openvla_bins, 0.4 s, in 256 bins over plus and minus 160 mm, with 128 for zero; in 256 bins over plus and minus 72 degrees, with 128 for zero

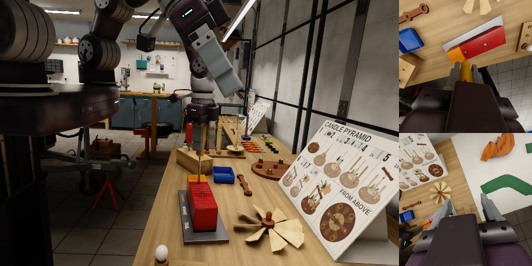R 48 -73 364, 51 85 8, -18 20 -96, 70. L 3 36 697, -4 98 21, -46 17 -87, 27. Base. Camera 386, 5 -97 -22

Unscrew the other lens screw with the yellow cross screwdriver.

128 128 128 128 128 128 190 128 128 128 132 44 110 0 128 128 128
